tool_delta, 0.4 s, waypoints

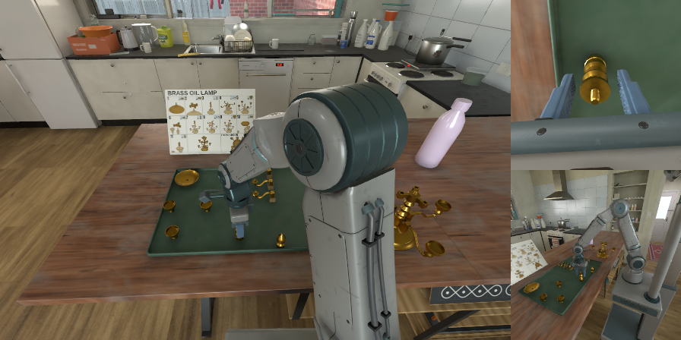R -51 587 418, -1 100 0, -18 0 98, 48. Base. Camera 1541, 0 65 76, 100 0 0

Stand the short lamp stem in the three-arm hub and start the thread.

R500499500500499500460 B500500500
